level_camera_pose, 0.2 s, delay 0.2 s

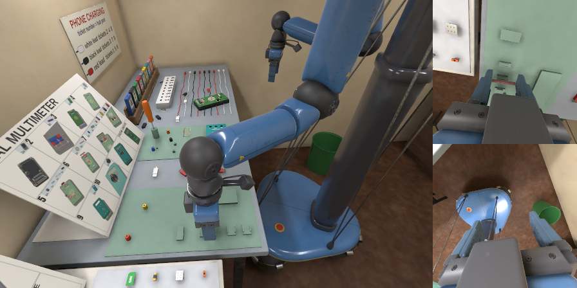R 255 410 974, 0 100 0, 36 -1 93, 94. L -36 476 259, 0 100 0, -4 0 100, 47. Base. Camera 509, -3 65 76, 100 4 0
R564602494500600500536499593094 L491619315500600500496500600047 B500500500

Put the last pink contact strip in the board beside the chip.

R564603494 L489611332500600500491500600043
